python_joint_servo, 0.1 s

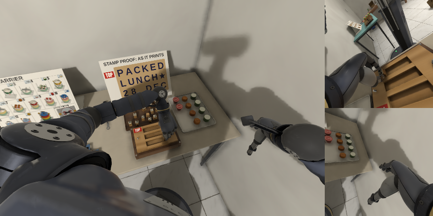R joints 52 45 -59 133 35 -98 69, 458 -146 261, 0 0 -100, 100 0 0, 96, tips 15 -12 123, 21 106 124, 4 106 125, -13 107 122, -28 104 102. L joints 30 39 -45 91 92 -94 -96, 385 172 84, -8 -9 -99, 67 74 -12, 6, tips 15 -32 124, 16 -60 125, 7 -45 63, -10 -43 56, -22 -41 51. Torso joints 785. Base. Head 29 52. Camera 116 37 709, 53 30 -79, 49 -87 0
right.servo_j([0.906, 0.781, -1.024, 2.313, 0.618, -1.706, 1.198])
right.gripper.move(0.096)
right.move_thumb(0.015, -0.012, 0.123)
right.move_index(0.021, 0.106, 0.124)
right.move_middle(0.004, 0.106, 0.125)
right.move_ring(-0.013, 0.107, 0.122)
right.move_little(-0.028, 0.104, 0.102)
left.servo_j([0.532, 0.677, -0.793, 1.590, 1.598, -1.647, -1.679])
left.gripper.move(0.006)
left.move_thumb(0.015, -0.032, 0.124)
left.move_index(0.016, -0.060, 0.125)
left.move_middle(0.007, -0.045, 0.063)
left.move_ring(-0.010, -0.043, 0.056)
left.move_little(-0.022, -0.041, 0.051)
torso.move(0.785)
base.move(0.000, 0.000, 0.000)
head.move(0.513, 0.912)

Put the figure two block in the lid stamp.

left.servo_j([0.528, 0.683, -0.809, 1.629, 1.547, -1.623, -1.650])
left.gripper.move(0.000)
left.move_thumb(0.016, -0.041, 0.121)
left.move_index(0.017, -0.051, 0.122)
left.move_ring(-0.010, -0.044, 0.055)
left.move_little(-0.021, -0.041, 0.051)
